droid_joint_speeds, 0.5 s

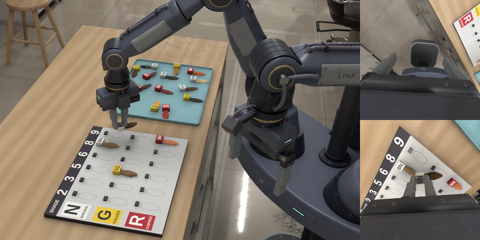R joints -10 28 -47 95 4 54 62, 425 -421 926, 0 0 -100, -100 10 0, 19. L joints -32 19 -5 78 -16 92 28, 432 109 1153, 0 0 -100, 0 -100 0, 110. Torso joints 492. Camera 952 540 1748, -49 -63 -59, -80 59 3

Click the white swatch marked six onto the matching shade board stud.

[0.01, 0.50, -0.11, -0.52, 0.42, 0.20, 1.11, 1.00, 0.00, 0.00, 0.00, 0.00, 0.00, 0.00, 0.00, 0.00, 0.000]
